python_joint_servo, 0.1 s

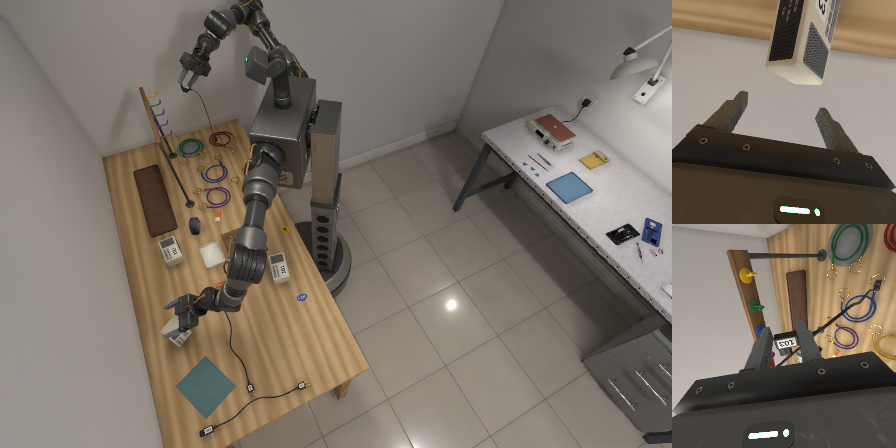R joints 121 45 -88 127 -72 -2 48, 531 -186 470, 58 34 -74, -55 -50 -66, 33. L joints 51 104 -119 104 39 -16 95, 332 731 164, 81 33 -48, -38 93 0, 95. Torso joints 785. Base. Camera -282 1073 1450, 6 -55 -83, -99 -15 3
right.servo_j([2.121, 0.789, -1.529, 2.209, -1.249, -0.033, 0.834])
right.gripper.move(0.033)
left.servo_j([0.884, 1.811, -2.083, 1.809, 0.687, -0.286, 1.654])
left.gripper.move(0.095)
torso.move(0.785)
base.move(0.000, 0.000, 0.000)

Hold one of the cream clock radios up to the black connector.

right.gripper.move(0.000)
left.servo_j([0.857, 1.801, -2.094, 1.659, 0.725, 0.012, 1.645])
